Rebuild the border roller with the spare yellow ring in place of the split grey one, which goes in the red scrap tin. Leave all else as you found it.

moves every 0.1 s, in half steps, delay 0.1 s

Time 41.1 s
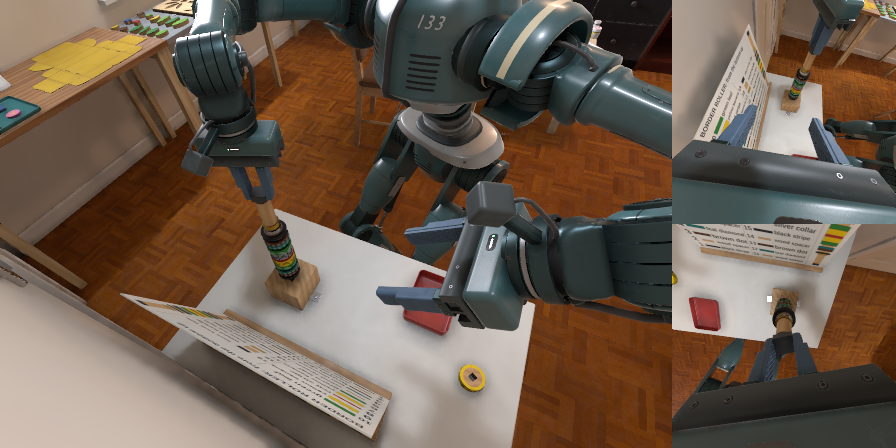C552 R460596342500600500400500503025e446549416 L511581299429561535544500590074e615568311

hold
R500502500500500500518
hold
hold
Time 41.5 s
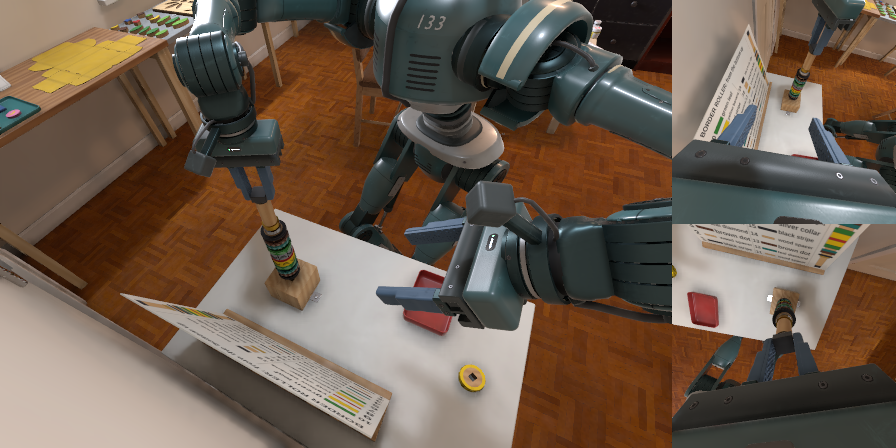C552 R460597342500600500400500501031e446550416 L511581299429561535544500590074e615568311

hold
R500498500500508500500
R500498500500544500500
R500500500500584500500e504486501
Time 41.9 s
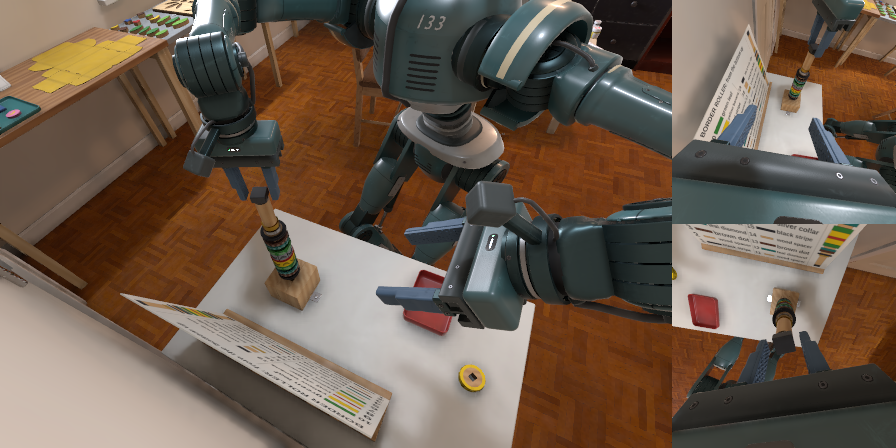C552 R460597342500600500400500507043e446550416 L511581299429561535544500590074e615568311

R500500500500602500500
R500500500500604500500
R500500500500606500500
R500500500500606500500
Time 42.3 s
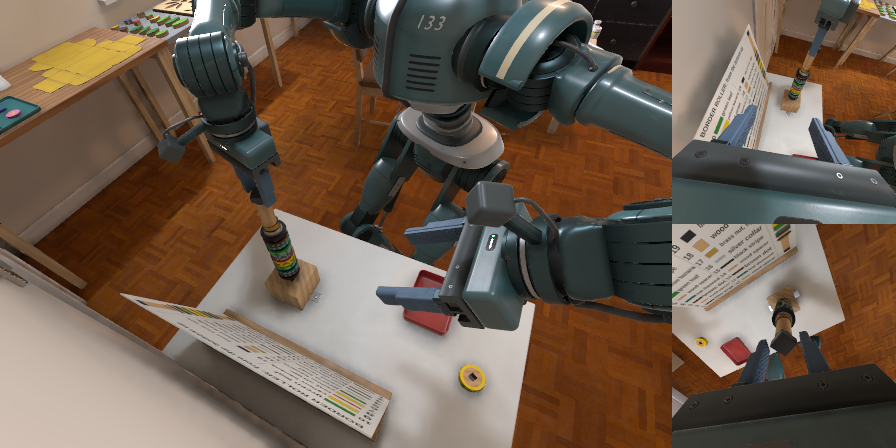C552 R460597342500600500431500572043e447547416 L511581299429561535544500590074e615568311

R500500500500606500500
R500500500500606500500
R500500500500606502500e506482501
R500500500500606502500
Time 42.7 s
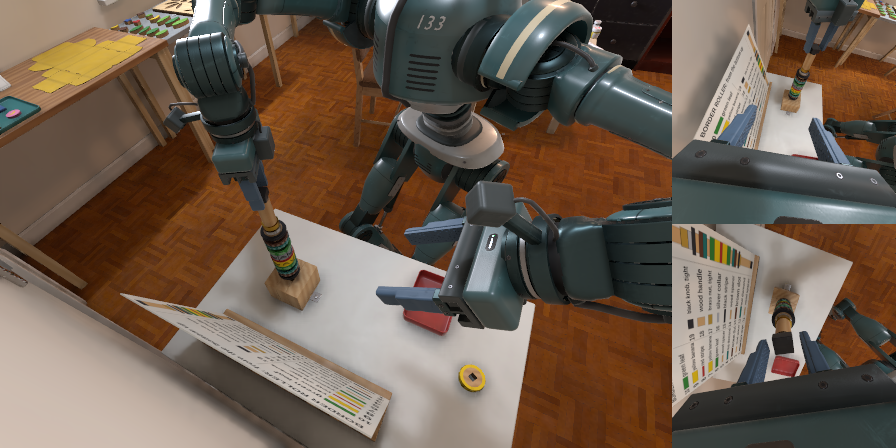C552 R460597342500600500503500600043e448545416 L511581299429561535544500590074e615568311

R500500500498606500500
R500500500498606500500
R500498500500606500500
R500500500500606500500e510482500
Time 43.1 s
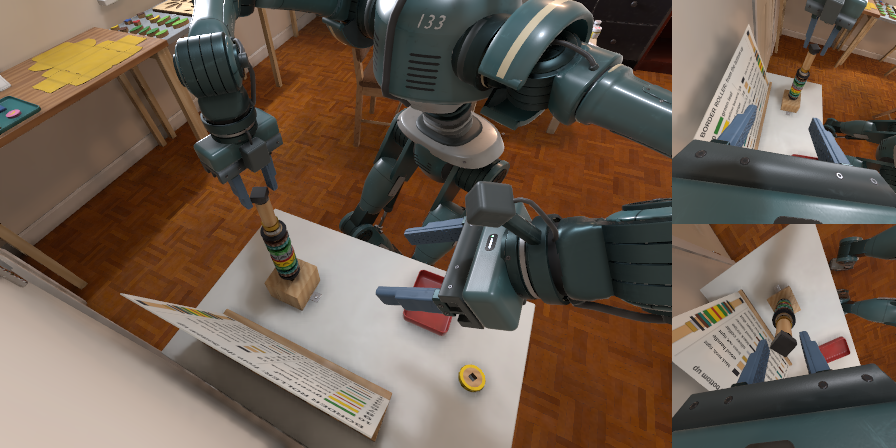C552 R460597342500600500573500569043e449542417 L511581299429561535544500590074e615568311

R500500500498606500500
R500500500498598500500
R500498500500562500500
R500500500500524500500
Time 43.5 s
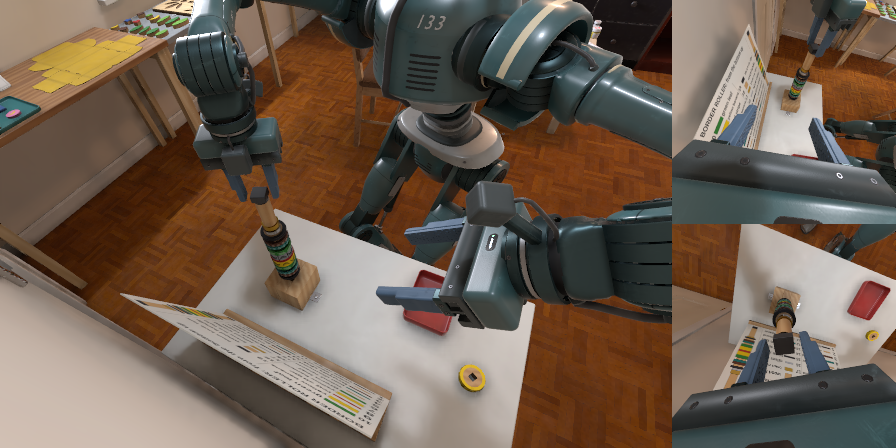C552 R460597342500600499600500503043e450539417 L511581299429561535544500590074e615568311

hold
hold
R500500500500500500473
hold
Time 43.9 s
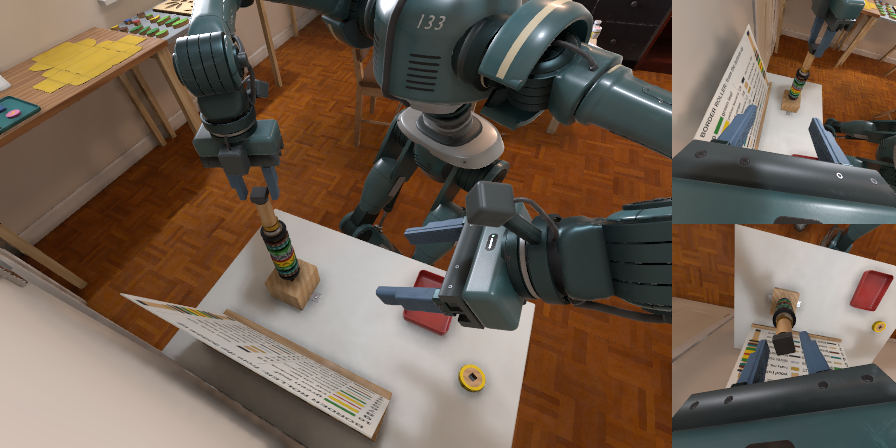C552 R460597342500600499600500498043e450538417 L511581299429561535544500590074e615568311

hold
hold
hold
hold
R500500500500492500500
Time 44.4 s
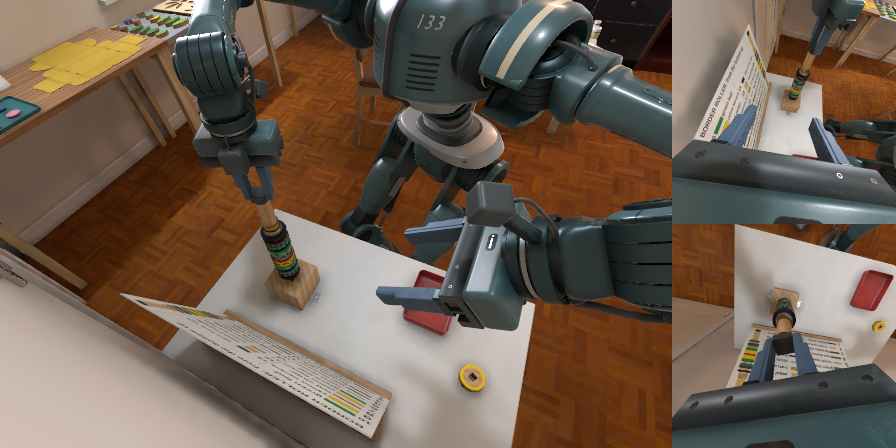C552 R460597342500600500600500498025e450539417 L511581299429561535544500590074e615568311

R500500500500454500500
R500500500502412500500
R500500500502392500500
R500500500502390500500
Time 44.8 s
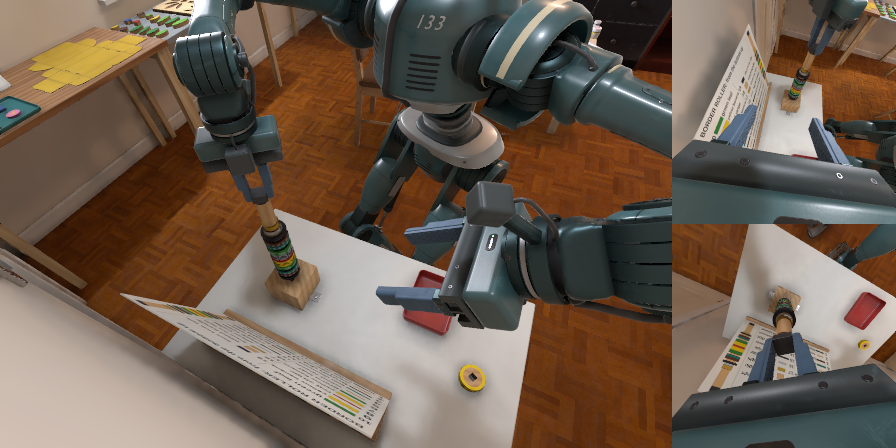C552 R460597342500600500595500531025e450540417 L511581299429561535544500590074e615568311

R500500500502388500500
R500500500502390500500e498508502
R500500502502390500500
R500500502502390500500
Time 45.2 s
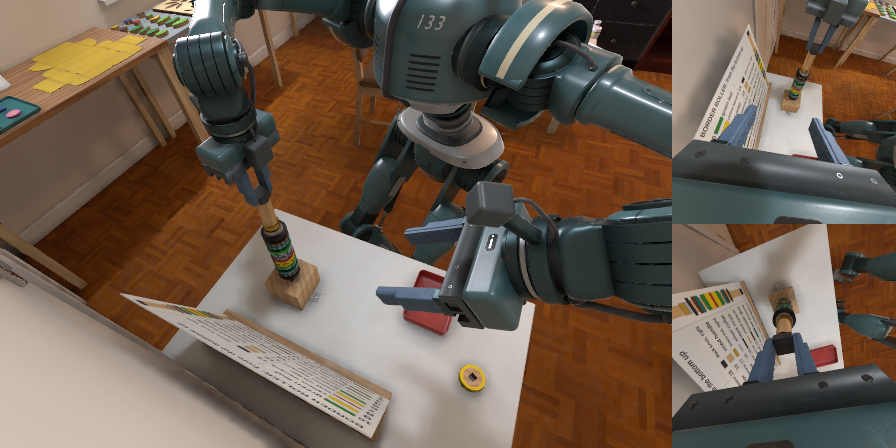C552 R460597342500600500542500591025e448543417 L511581299429561535544500590074e615568311

R500502500502388500500
R500500498500390500500
R500500500500390500500
R500500500500388500500
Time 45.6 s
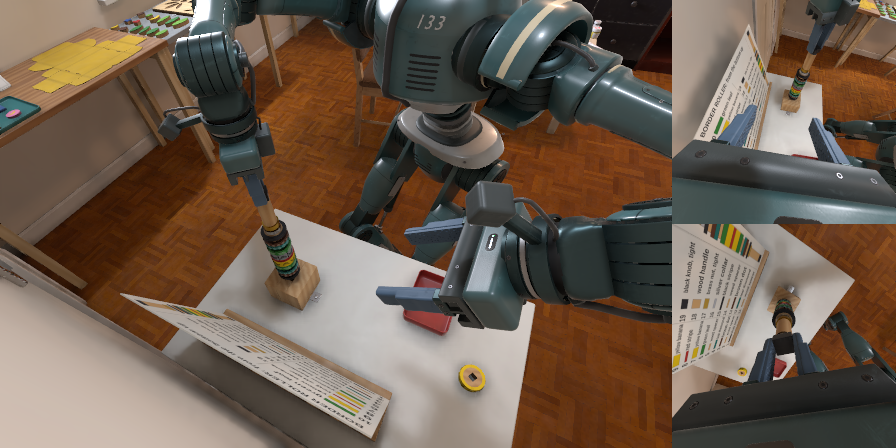C552 R460597342500600500463500593025e447546416 L511581299429561535544500590074e615568311

R500500500502388500500
R500500500502396500500
R500494500500434500500
R500488500
